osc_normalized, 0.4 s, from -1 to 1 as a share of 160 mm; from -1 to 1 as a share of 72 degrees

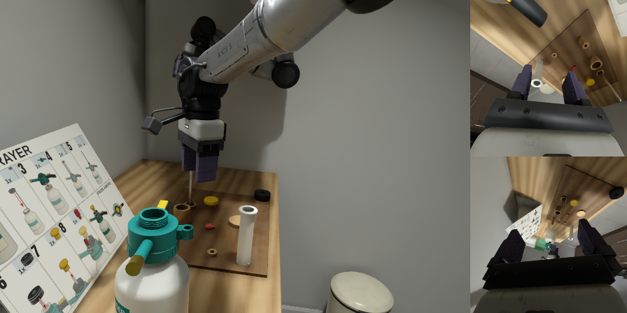R 262 -196 376, 16 39 -91, -92 -27 -28, 94. L 181 321 239, 0 0 -100, 50 -87 0, 55. Base. Camera 134 919 450, -3 -96 -29, -100 1 8

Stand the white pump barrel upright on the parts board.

[0.000, 0.000, 0.000, 0.000, 0.000, 0.000, -1.00, -0.436, -0.188, -0.044, -0.005, 0.001, -0.211, -0.17, 0.000, 0.000, 0.000]
